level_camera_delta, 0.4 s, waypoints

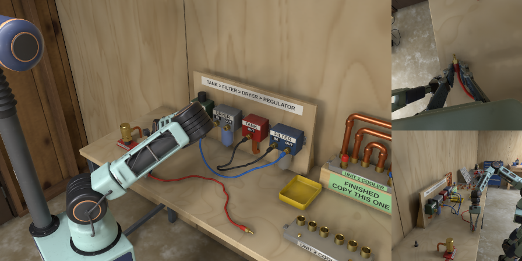R -244 957 1251, -33 91 26, 61 0 79, 16. Base. Camera 992, -2 52 85, 100 4 0

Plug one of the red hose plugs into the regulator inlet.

R521405526500554500484
